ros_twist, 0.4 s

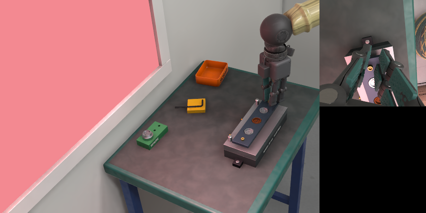R 713 -105 887, 0 0 -100, -95 32 0, 18. Camera 120 808 1746, 61 -48 -62, -69 -71 -13

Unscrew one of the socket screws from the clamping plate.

twist: {linear: {x: -0.019, y: 0.020, z: 0.001}, angular: {x: -0.01, y: 0.01, z: -1.99}}
gripper: {position: 0.018}
